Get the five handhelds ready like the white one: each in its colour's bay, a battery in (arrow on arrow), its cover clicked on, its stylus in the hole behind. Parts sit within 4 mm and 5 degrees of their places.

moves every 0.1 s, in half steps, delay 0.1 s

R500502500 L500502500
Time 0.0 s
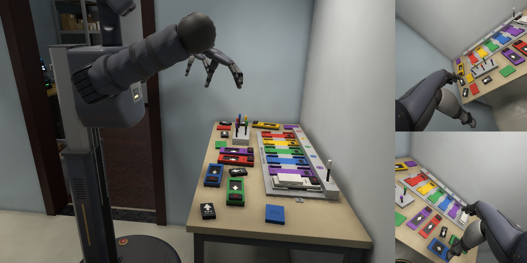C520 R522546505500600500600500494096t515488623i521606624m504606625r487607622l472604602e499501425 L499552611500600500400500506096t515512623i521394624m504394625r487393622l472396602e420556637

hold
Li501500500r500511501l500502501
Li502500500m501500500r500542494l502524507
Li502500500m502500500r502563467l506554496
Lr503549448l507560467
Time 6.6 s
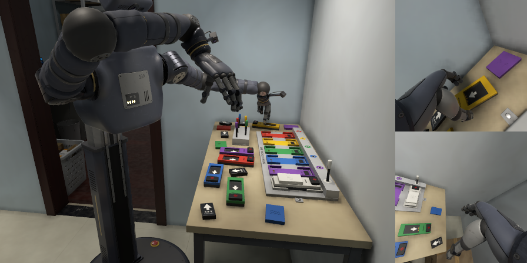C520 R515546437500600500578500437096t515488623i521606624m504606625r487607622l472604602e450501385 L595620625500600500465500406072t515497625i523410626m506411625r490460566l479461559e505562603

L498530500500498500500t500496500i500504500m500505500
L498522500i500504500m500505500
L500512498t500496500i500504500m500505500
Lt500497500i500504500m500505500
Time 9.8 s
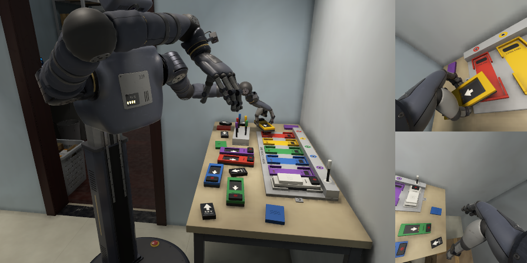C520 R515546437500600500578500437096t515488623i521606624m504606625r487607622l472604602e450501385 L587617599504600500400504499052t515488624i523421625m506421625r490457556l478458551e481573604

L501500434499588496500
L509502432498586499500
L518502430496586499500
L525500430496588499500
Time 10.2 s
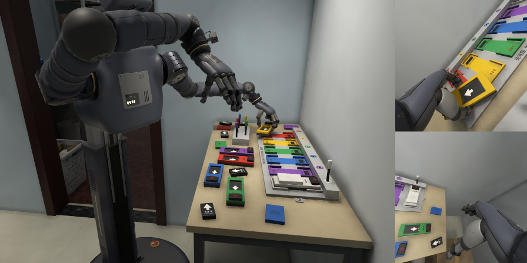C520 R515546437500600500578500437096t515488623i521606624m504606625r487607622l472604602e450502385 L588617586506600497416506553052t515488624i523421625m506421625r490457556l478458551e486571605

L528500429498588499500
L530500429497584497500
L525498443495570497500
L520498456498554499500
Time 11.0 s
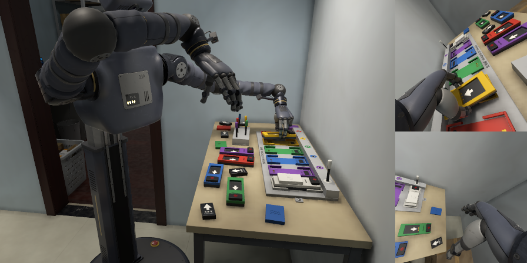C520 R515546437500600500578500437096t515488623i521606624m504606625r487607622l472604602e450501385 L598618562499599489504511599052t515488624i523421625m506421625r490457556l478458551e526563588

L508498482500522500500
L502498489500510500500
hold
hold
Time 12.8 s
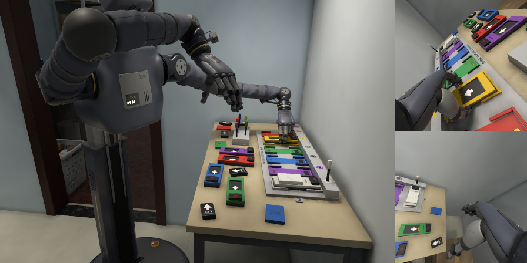C520 R515546437500600500578500437096t515488623i521606624m504606625r487607622l472604602e450502385 L599622559502600495513504599052t515488624i523421625m506421625r490457556l478458551e528565586

L500502498
hold
hold
Lt502473495i499514498m500513497
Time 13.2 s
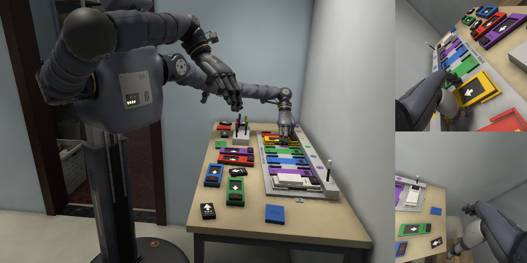C520 R515546437500600500578500437096t515488623i521606624m504606625r487607622l472604602e450501385 L599623559502600499513501599052t515488624i523421625m506421625r490457556l478458551e528565586

L500498500t501491499i500505499m500505499
L500496500t500501500i500499500m500499500
L498494500t500502500i500498500m500498500
L498488500t500502500i500497500m500497500
L498480500t500503500i500496500m500496500
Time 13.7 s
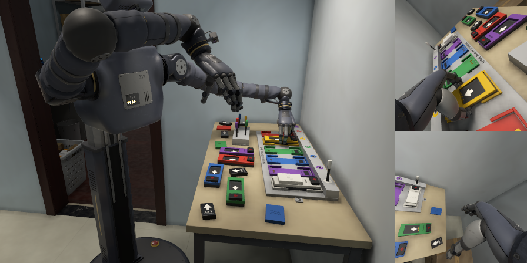C520 R515546437500600500578500437096t515488623i521606624m504606625r487607622l472604602e450502385 L599622559502600499513501599057t515491624i524420625m506419625r490457556l478458551e528564586

L495470497t500509500i500489500m500489500r500502504l500502503e495476515
L488466493t500512500i500486500m500486500r500501504l501503505e489472523
L468476485t500509500r500502507l500501503e472494529
L443492477t500504500l501501505e452522532
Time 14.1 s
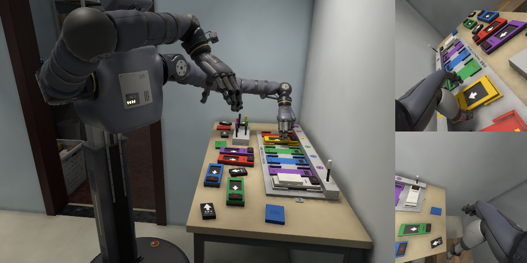C520 R515546436500600500578500437096t515488623i521606624m504606625r487607622l472604602e450502385 L597615558502600499513501599081t515502624i524406626m506406625r490459560l478460554e524560591

L418500466500502502500r500501505e433550528
L400502458t500499500r500500502l501501504
L386500453500502502500r500500502l500500502
L377498449
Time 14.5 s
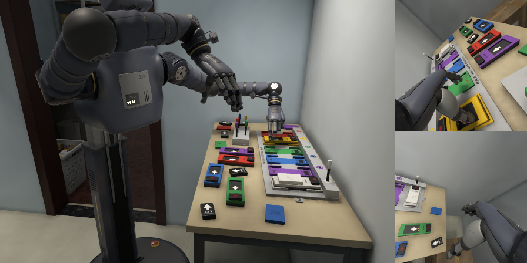C520 R515546437500600500578500437096t515488623i521606624m504606625r487607622l472604602e450502385 L581615551502600499514500599085t515503624i524404625m506404625r490460565l479461559e512568596

L376500447500504502500
L381502448
L402502458499502504500
L427504468
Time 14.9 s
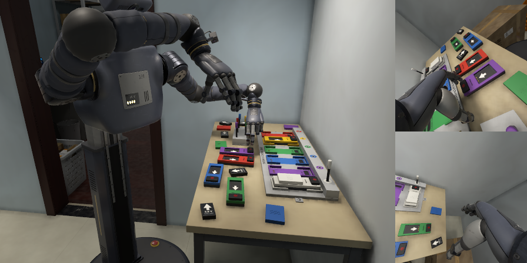C520 R515546437500600500578500437096t515488623i521606624m504606625r487607622l472604602e450501385 L555614540502600500515499599084t515503624i524404625m506404625r490460566l479461560e493577600

L456508480499502502500
L479516491
L493516496
L500512498
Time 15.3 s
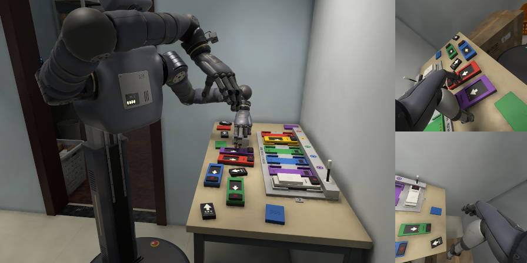C520 R515546437500600500578500437096t515488623i521606624m504606625r487607622l472604602e450501385 L543616536500600500516500599084t515503624i524404625m506404625r490460566l479461560e485579600

L500508500
hold
hold
hold
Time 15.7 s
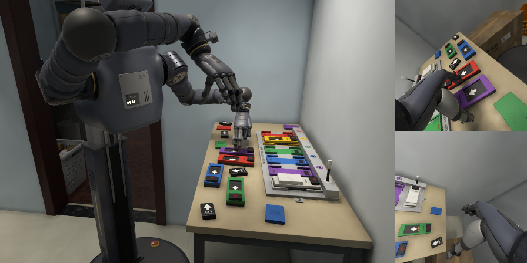C520 R515546437500600500578500437096t515488623i521606624m504606625r487607622l472604602e450501385 L543617535500600500516500599084t515503624i524404625m506404625r490460566l479461560e485579600

hold
hold
L500504500
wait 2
L500510500
L500520500
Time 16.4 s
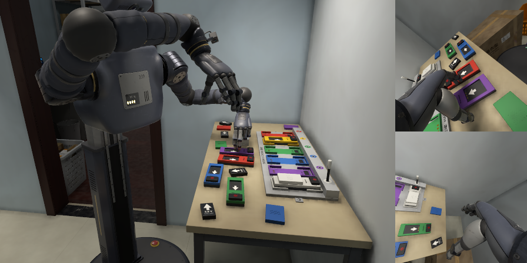C520 R515546436500600500578500437096t515488623i521606624m504606625r487607622l472604602e450501385 L543618535500600500516500599084t515503624i524404625m506404625r490460566l479461560e485580600

L502528500
L502532500
L500528500
L498520500
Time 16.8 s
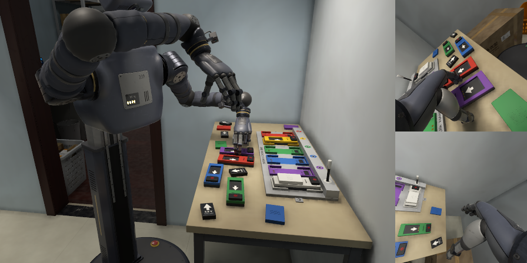C520 R515546436500600500578500437096t515488623i521606624m504606625r487607622l472604602e450501385 L543624535500600500516500599084t515503624i524404625m506404625r490460566l479461560e484581599

hold
L500504500
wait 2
L500504500t500496500i500504500m500504500
L500506500t500495500i500505500m500505500
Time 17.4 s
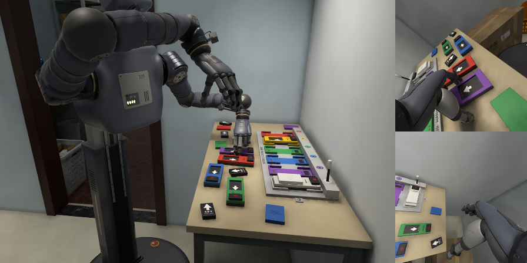C520 R515546436500600500578500437096t515488623i521606624m504606625r487607622l472604602e450501385 L543625536500600500516500599084t515502624i524404625m506404625r490460566l479461560e484581599

Lt500495500i500505500m500505500
Lt500495500i500505500m500505500
Lt500495500i500505500m500505500
Lt500495500i500505500m500505500
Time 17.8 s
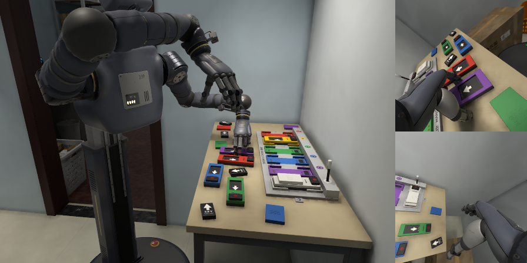C520 R515546436500600500578500437096t515488623i521606624m504606625r487607622l472604602e450501385 L543626535500600500516500599070t515496624i524411625m506410625r490460566l479461560e484582599

Lt500496500i500505500m500505500
Lt500496500i500505500m500505500
Lt500496500i500505500m500505500
Lt500496500i500505500m500505500
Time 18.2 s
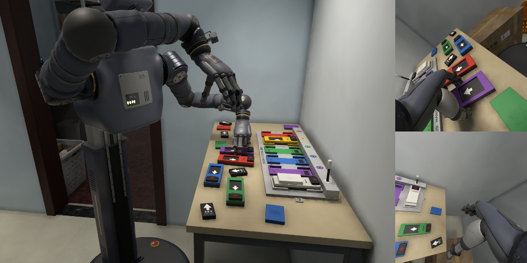C520 R515546436500600500578500437096t515488623i521606624m504606625r487607622l472604602e450501385 L543626536500600500516500599060t515491624i524416625m506416625r490460566l479461560e484582599

Lt500496500i500505500m500505500
Lt500494500i500502500m500502500
Lt501480498i499508499m500508498r500500498l500500498
Lt502468493i499514498m500514496r500500497l501500497
Lt503465492i499516498m500516496r500500497
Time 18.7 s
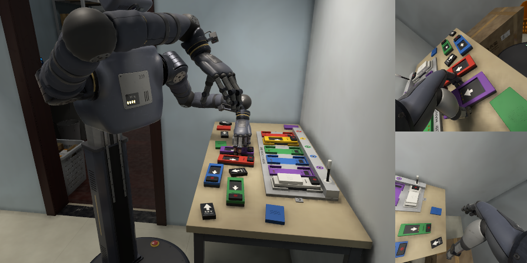C520 R515546437500600500578500437096t515488623i521606624m504606625r487607622l472604602e450501385 L543626536500600500516500599054t515488625i524420625m506419625r490460566l479461559e484582599

Lt503465491i499519497m499518495r500500497l501499497
Li498519497r500500497
Lr500500497l500500498
Lr500500497l500500498
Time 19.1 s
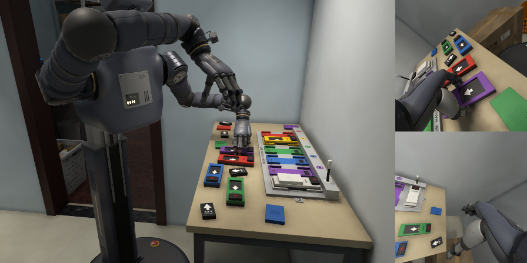C520 R515546436500600500578500437096t515488623i521606624m504606625r487607622l472604602e450501385 L543626536500600500516500599052t515486624i524420625m506419625r490460561l479460555e484582599

hold
L498500499r500499497l500499498
L498490499
L500478500
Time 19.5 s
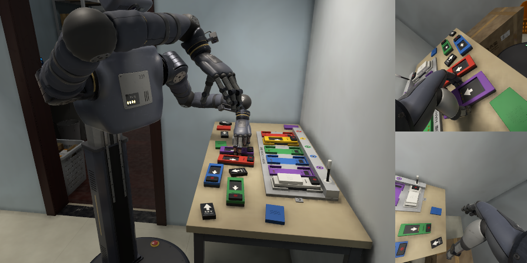C520 R515546437500600500578500437096t515488623i521606624m504606625r487607622l472604602e450501385 L543625535500600500516500599052t515486624i523420625m506419625r490459557l479459552e484581599

L502458500t502465491r499499499l500499499e513482509
L505446495
L518456479
L532478463498500500500r500498499
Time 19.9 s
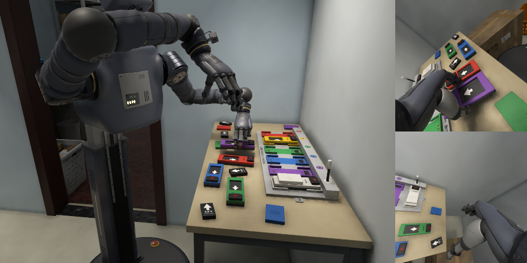C520 R515546437500600500578500437096t515488623i521606624m504606625r487607622l472604602e450501385 L544616535500600500516500599052t515486624i523420625m506419625r490459557l478458552e486579600

L554492440496500501500
L572500421494500501500
L582500413494498499500
L583500408494498499500
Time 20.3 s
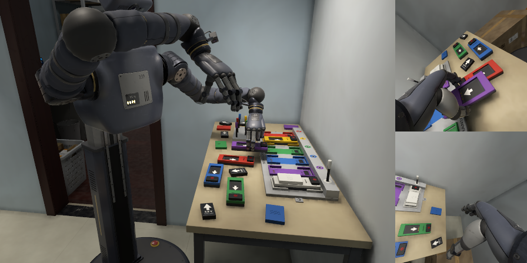C520 R515546437500600500578500437096t515488623i521606624m504606625r487607622l472604602e450501385 L559615518499600496516504599052t515486624i523420625m506419625r490457556l478458551e508576594

L581500409494498499500
L582500411494498499500e577522416
L580500411492498500500
L576500412492498500500
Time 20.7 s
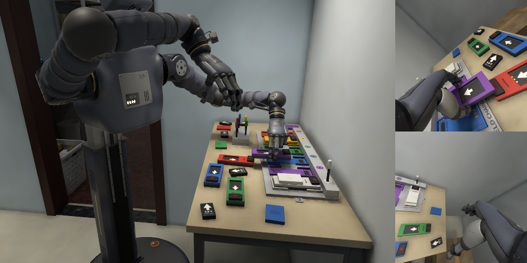C520 R515546437500600500578500437096t515488623i521606624m504606625r487607622l472604602e450501385 L575615501498600493515507599052t515486624i523420625m506419625r490457556l478458551e523577582

L562500425
L544502444495500497500
L525508467
L509514487
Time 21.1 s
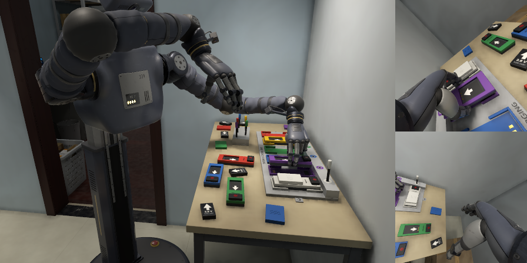C520 R515546436500600500578500437096t515488623i521606624m504606625r487607622l472604602e450501385 L587615486498599489514511598052t515486624i523420625m506419625r490457556l478458551e533581564

L503514497
L500510498
L500506498
hold
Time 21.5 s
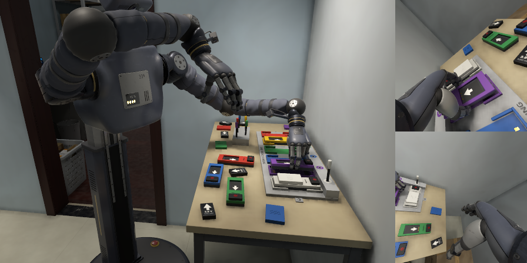C520 R515546437500600500578500437096t515488623i521606624m504606625r487607622l472604602e450501385 L588618486499599489514511598052t515486624i523420625m506419625r490457556l478458551e534582561

hold
L500506500500498500500
L500512498498496499500
L499516496
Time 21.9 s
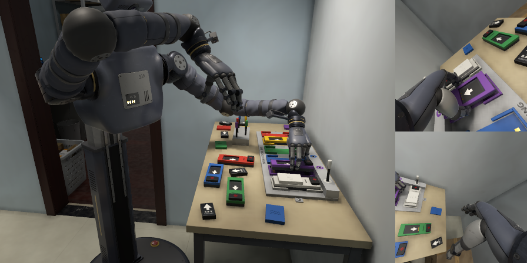C520 R515546436500600500578500437096t515488623i521606624m504606625r487607622l472604602e450501385 L588619485499599489513511598052t515486624i523420625m506419625r490457556l478458551e534582561

L498514499
L499510504500498500500
L501506506
L500504502506500499500
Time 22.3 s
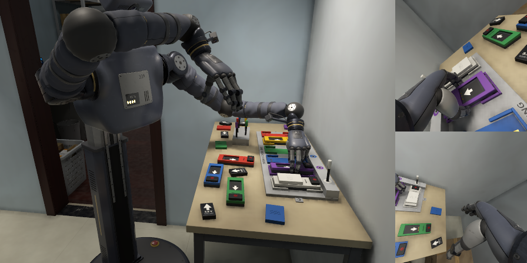C520 R515546436500600500578500437096t515488623i521606624m504606625r487607622l472604602e450501385 L588621486499599488512512599052t515486624i523420625m506419625r490457556l478458551e532584561

L499506496514500497500
L499508494516500498500
L499508494514500499500
hold
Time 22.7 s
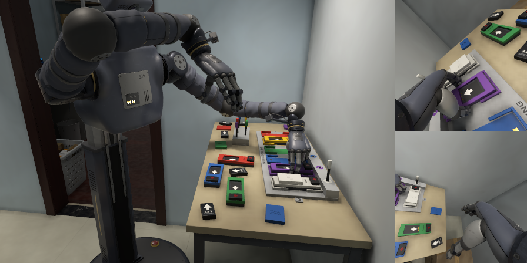C520 R515546436500600500578500437096t515488623i521606624m504606625r487607622l472604602e450501385 L588623485500600497512503599052t515486624i523420625m506419625r490457556l478458551e534583560

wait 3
Lt501473495i499514498m500514497
Lt500491499i500505499m500505499
L498498500t500501500i500499500m500499500
L498496500t500502500i500498500m500498500
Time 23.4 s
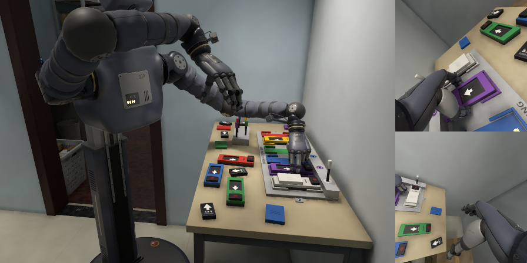C520 R515546436500600500578500437096t515488623i521606624m504606625r487607622l472604602e450501385 L588623485501600499512501599054t515488625i524419625m506419625r490457556l478458551e534582559

L500488500t500502500i500497500m500497500
L500480500t500503500i500496500m500496500
L496468499500504500500t500511499i500489500m500489500r500502503l500501502
L487462499500508500500t500511500i500490500m500490500r500503504l501502505
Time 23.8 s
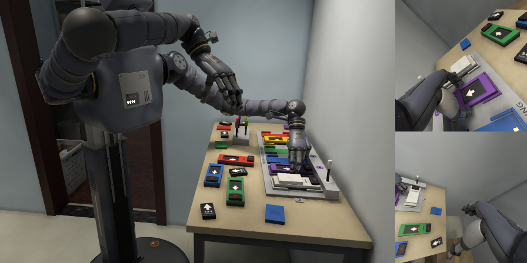C520 R515546436500600500578500437096t515488623i521606624m504606625r487607622l472604602e450501385 L588618485501600499513501599066t514494624i524412625m506412626r490458557l478459552e535581560

L465474498500522500500m500494500r500500505l500501504
L436492497500540500500t501502500r500501503
L404502494502558501500r500500502l500500502
L381502493502574501500r500500502
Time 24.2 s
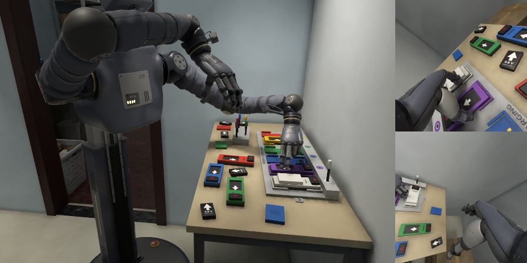C520 R515546437500600500578500437096t515488623i521606624m504606625r487607622l472604602e450501385 L578614485501600499534501594080t515501624i524406625m506406626r490459562l478460556e535580561

L369502494500582502500r500500502l500500502
L363502494500586502500r500500502
L360502492500588502500r500500502
L362500492500586502500r500500502l501500501e513498476
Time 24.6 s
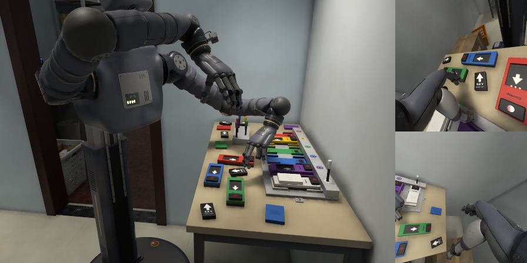C520 R515546437500600500578500437096t515488623i521606624m504606625r487607622l472604602e450501385 L549614483501600499583500556079t515500624i524406625m506406626r490459564l478460558e534582561

L369502492502584501500e526482473
L377502494502578501500r500501501l501501501e530476464
L402502495500562502500e528478462
L429504496500544502500e519490467
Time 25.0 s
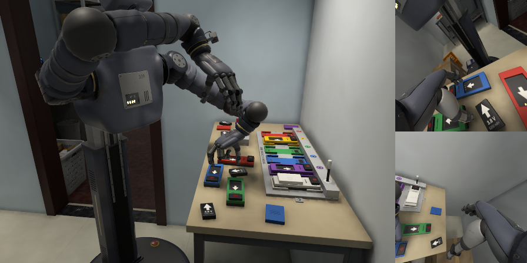C520 R515546436500600500578500437096t515488623i521606624m504606625r487607622l472604602e450501385 L521614482501600500600499499079t515500624i524406625m506406626r490460566l479461559e538580555

L460510497500524502500e505502478
L483516498500510502500
L494516499
L498512500
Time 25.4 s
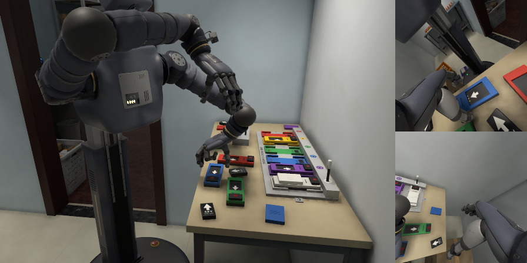C520 R515546437500600500578500437096t515488623i521606624m504606625r487607622l472604602e450501385 L514617481500600501598500483079t515500624i524406625m506406626r490460566l479461559e540579550

hold
hold
hold
L500510500t500494500i500505500m500505500
L500520500
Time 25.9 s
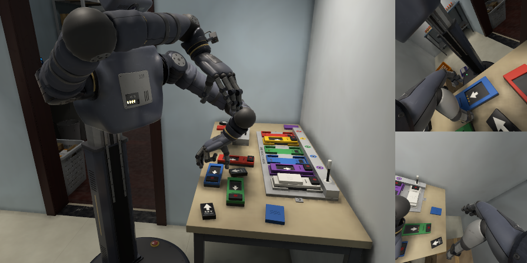C520 R515546436500600500578500437096t515488623i521606624m504606625r487607622l472604602e450501385 L514617481500600500599500483079t515500624i524406625m506406626r490460566l479461559e540579550

L500530500498502500500t500495500i500505500m500505500
L500534500t499495500i500505500m500505500
L500532500t499495500i500505500m500505500
L500524500t500495500i500505500m500505500
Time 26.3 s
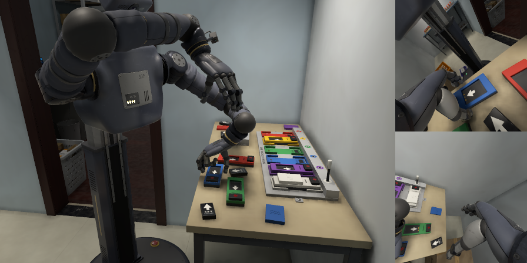C520 R515546436500600500578500437096t515488623i521606624m504606625r487607622l472604602e450501385 L514623481499600500598500482066t515494624i524413625m506413626r490460566l479461559e538581550

L500514500t500495500i500505500m500505500
Lt500496500i500505500m500505500
Lt500501500i500505500m500505500
Lt501488499i500505500m500505499r500500499l500500499
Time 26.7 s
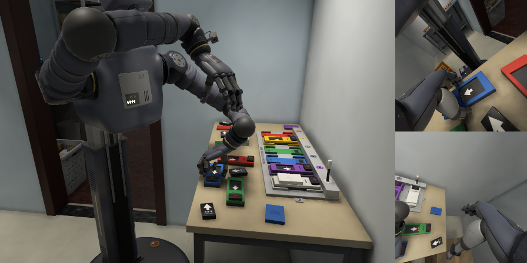C520 R515546436500600500578500437096t515488623i521606624m504606625r487607622l472604602e450501385 L514626481500600500598500482056t515490624i524420625m506420626r490460566l479461559e538582551

Lt502474496i499510499m500510497r500500497l500500497
Lt503463492i499515498m500515496
Lm500515496r500500497l501499497
Lt502464491i499518497m500518495r500500497
L498500500i498519497r500500497l501499498
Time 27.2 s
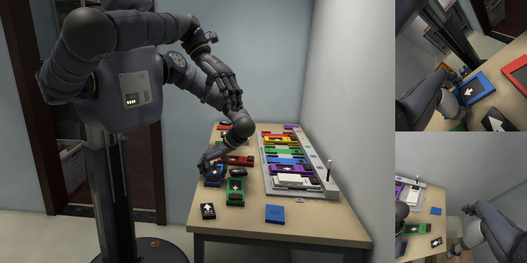C520 R515546436500600500578500437096t515488623i521606624m504606625r487607622l472604602e450501385 L514626481500600500598500482052t515487624i524420625m506420625r490460563l479461556e538582551

L500490500m499518495r500500497l500500498
L500478500
L502458501500498500500t503464491r500499497l500500498
L507444502500496500500
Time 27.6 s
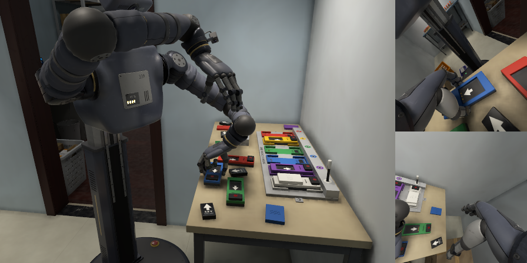C520 R515546436500600500578500437096t515488623i521606624m504606625r487607622l472604602e450501385 L514624481499600500598500482052t515487624i524420625m506420625r490460559l479460554e538581551

L525456509500486500500
L547478517500472502500r499499499l500499499
L577494529501454504500
L601500537501440504500
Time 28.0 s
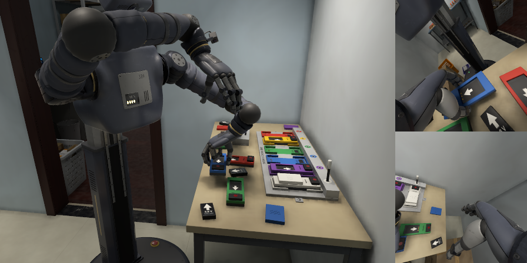C520 R515546436500600500578500437096t515488623i521606624m504606625r487607622l472604602e450501385 L522614484499600500600501498052t515487624i523420625m506420625r490459557l479459552e540575559

L617500542499432504500r500499499l500499499
L622500545497428505500
L624502545497426505500
L626502544499426502500
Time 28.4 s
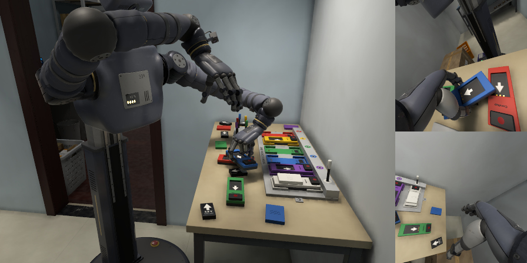C520 R515546437500600500578500437096t515488623i521606624m504606625r487607622l472604602e450501385 L544614492495600498590505542052t515487624i523420625m506420625r490458556l478458551e538568571

L624500546499426502500
L622500547496426501500
L617502542496430501500e495476522
L606502539496436501500
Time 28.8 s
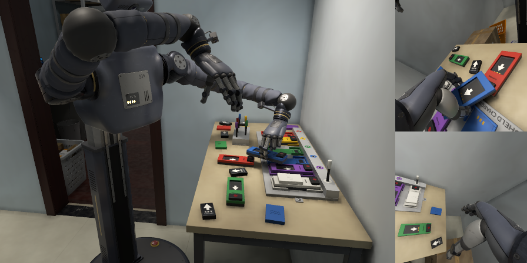C520 R515546436500600500578500437096t515488623i521606624m504606625r487607622l472604602e450501385 L571614502495600493553509584052t515487624i523420625m506420625r490458556l478458551e535562579

L583500530496450499500
L556504520498466499500
L529510510500482500500
L509516502500494500500
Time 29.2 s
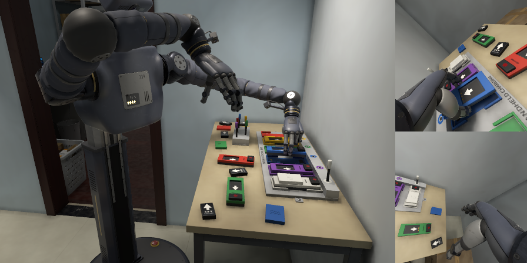C520 R515546437500600500578500437096t515488623i521606624m504606625r487607622l472604602e450502385 L591615509498599489515512598052t515487624i523420625m506420625r490458556l478458551e535560581

L500514498
L498510499
hold
hold
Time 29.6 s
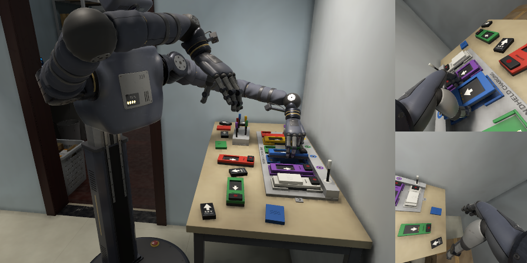C520 R515546436500600500578500437096t515488623i521606624m504606625r487607622l472604602e450502385 L592617509498599489514512598052t515487624i523420625m506420625r490458556l478458551e535561580

hold
L500508500501498498500
L499514502501498496500
L499516502
L500514502
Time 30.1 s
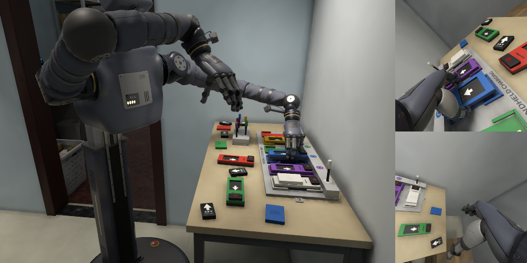C520 R515546436500600500578500437096t515488623i521606624m504606625r487607622l472604602e450502385 L592619510500599489514511598052t515487624i523420625m506420625r490458556l478458551e534561581

L499510502
L499506504
L499504502506500499500
L500506498514500497500
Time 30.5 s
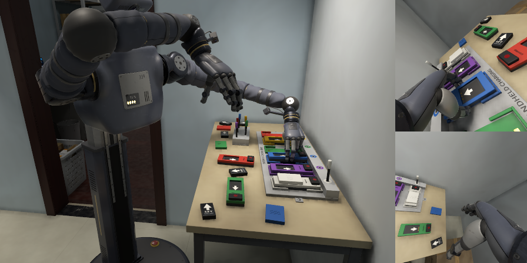C520 R515546436500600500578500437096t515488623i521606624m504606625r487607622l472604602e450502385 L592621510500599489514511598052t515487624i523420625m506420625r490458556l478458551e534562581

L499508494516500498500
L499508494512500499500
L499506496506500499500t504464491r500499500
hold
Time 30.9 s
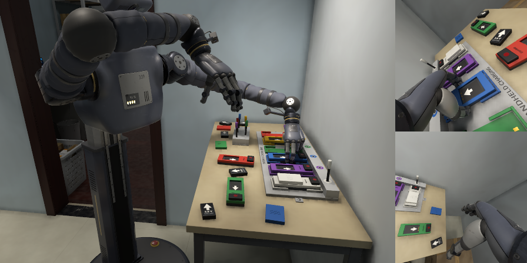C520 R515546436500600500578500437096t515488623i521606624m504606625r487607622l472604602e450502385 L592623510501600499514501599052t515487624i523420625m506420625r490458556l478458551e535562579

hold
Lt502481497i499509499m500509498
L500500500t499500500i500501500m500500501
L500498500t499501500i500499500m500498500
L500496500t499502500i500497500m500497500r500501500
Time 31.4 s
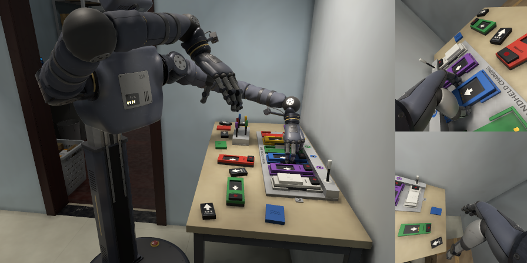C520 R515546436500600500578500437096t515488623i521606624m504606625r487607622l472604602e450502385 L592623510502600500514500599054t515488624i523419625m506419626r490457556l478458551e535562579

L500488498t500502500i500496500m500496500
L498480499t500508500i500493500m500493500r500501502l500501501
L495470497t500512500i500488500m500489500r500501504l501503503
L492464494502506500500t500509500i500492500m500492500l500501504
